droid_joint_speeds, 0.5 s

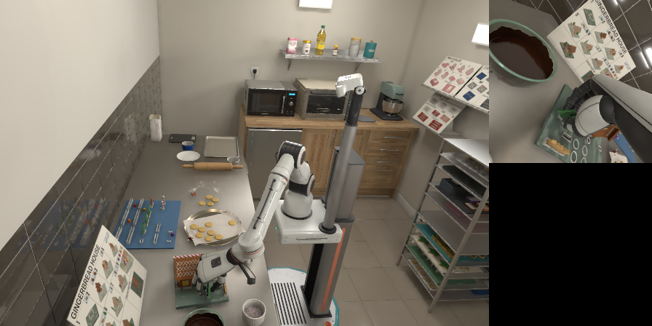R joints -57 37 91 -71 56 68, 536 474 53, 8 -24 -97, 99 13 5, 14, tips 21 49 177, 33 84 178, 9 84 178, -14 59 83, -31 58 75. Torso joints 581. Base. Camera 558 1387 1100, -12 -88 -46, -99 11 6

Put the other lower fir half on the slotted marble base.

[0.00, -0.03, -0.01, 0.02, 0.02, -0.05, 0.89, 0.000, 0.000, 0.000, 0.000, 0.000, 0.000, 0.000, 0.000, 0.000, 0.000, -0.004, 0.006, 0.001, -0.001, 0.009, 0.000, 0.000, 0.000, 0.000]
